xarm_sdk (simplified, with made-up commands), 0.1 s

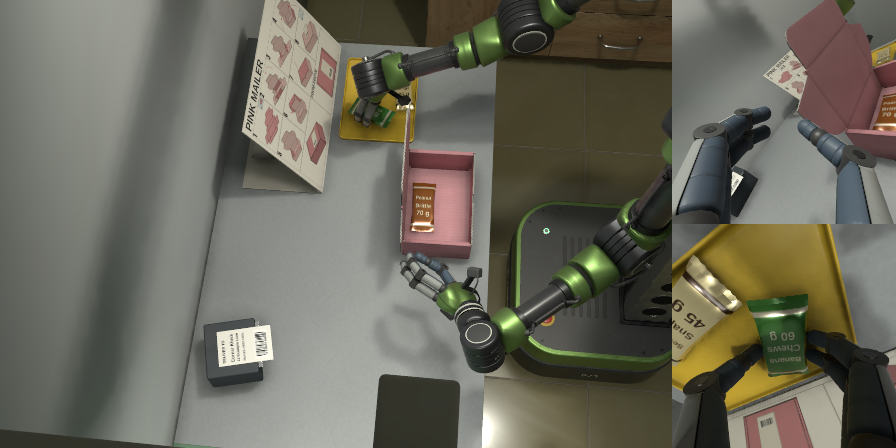R 656 -171 24, 17 0 -99, 40 91 7, 47, tips 0 -32 145, 12 34 146, -12 32 147. L 523 292 207, 75 -66 -2, -47 -52 -71, 29, tips 0 24 145, 12 -23 147, -12 -22 146. Base. Camera 518 962 1831, 10 -41 -91, -99 -10 -6
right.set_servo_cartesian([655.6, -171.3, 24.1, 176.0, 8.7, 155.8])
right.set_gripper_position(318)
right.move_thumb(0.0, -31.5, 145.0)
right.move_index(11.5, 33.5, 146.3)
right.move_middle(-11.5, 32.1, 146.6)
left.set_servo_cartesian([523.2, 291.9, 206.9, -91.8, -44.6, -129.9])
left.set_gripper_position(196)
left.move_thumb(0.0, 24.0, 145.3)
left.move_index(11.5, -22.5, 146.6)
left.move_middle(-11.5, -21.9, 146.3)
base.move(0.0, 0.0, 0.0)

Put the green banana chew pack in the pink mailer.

right.set_servo_cartesian([654.3, -174.1, 20.0, 175.3, 7.9, 148.7])
right.set_gripper_position(220)
right.move_thumb(0.0, -28.1, 144.8)
right.move_index(11.5, 29.2, 145.8)
right.move_middle(-11.5, 27.7, 146.1)
left.set_servo_cartesian([523.7, 292.0, 206.7, -91.8, -44.6, -129.8])
left.set_gripper_position(200)
left.move_thumb(0.0, 24.2, 145.2)
left.move_index(11.5, -22.1, 146.7)
left.move_middle(-11.5, -21.8, 146.2)
